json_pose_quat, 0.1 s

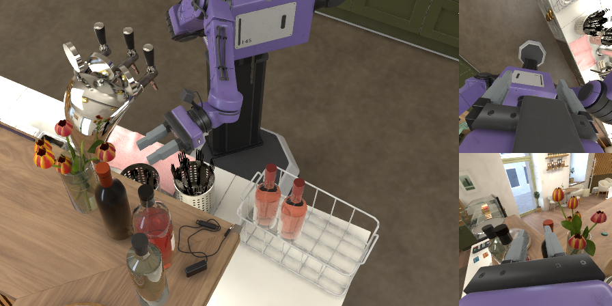R 629 -487 334, 25 -96 -12, -97 -25 0, 37. L 293 -20 390, 0 0 -100, 0 -100 0, 94. Camera 1415 -576 1486, -52 19 -83, 32 95 1
{"right": {"position": [0.629, -0.487, 0.334], "rotation": [0.405, 0.593, -0.458, 0.524], "gripper": 0.037}, "left": {"position": [0.293, -0.020, 0.390], "rotation": [0.000, 1.000, -0.001, 0.001], "gripper": 0.094}}

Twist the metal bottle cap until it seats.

{"right": {"position": [0.627, -0.519, 0.295], "rotation": [0.460, 0.540, -0.520, 0.476], "gripper": 0.047}, "left": {"position": [0.293, -0.021, 0.390]}}
